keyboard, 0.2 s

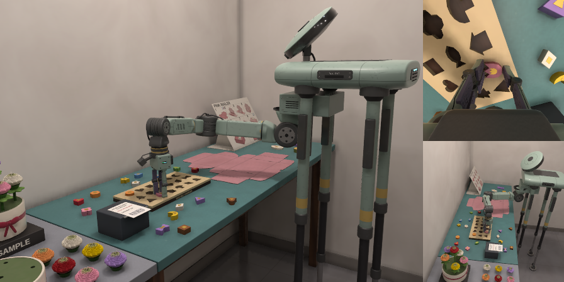R -199 490 1367, 0 100 0, 52 0 -86, 39. Base. Camera 1331, 0 22 98, 100 2 0

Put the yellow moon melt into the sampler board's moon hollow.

> r3 z10
